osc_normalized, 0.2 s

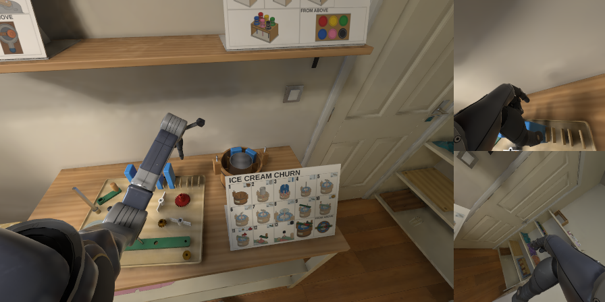R 357 -402 1279, 26 -33 -91, 89 -29 36, 96, tips 15 -12 123, 21 106 124, 4 106 125, -13 107 122, -28 104 102. L 596 381 1057, 0 0 -100, -68 -73 0, 45, tips 15 -6 124, 15 -88 126, 6 -44 74, -10 -40 66, -21 -39 59. Base. Camera 112 22 1598, 69 20 -69, 28 -96 0

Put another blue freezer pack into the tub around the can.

[0.000, 0.000, 0.000, 0.000, 0.000, 0.000, -1.00, 0.000, 0.000, 0.000, 0.000, 0.000, 0.000, 0.000, 0.000, 0.000, 0.000, 0.000, 0.000, 0.000, 0.000, 0.000, -0.092, 0.074, -0.023, 0.001, 0.001, -0.225, 0.06, 0.000, 0.000, 0.000, 0.000, 0.000, 0.000, 0.000, 0.000, 0.000, 0.000, 0.000, 0.000, 0.000, 0.000, 0.000, 0.000, 0.000, 0.000]
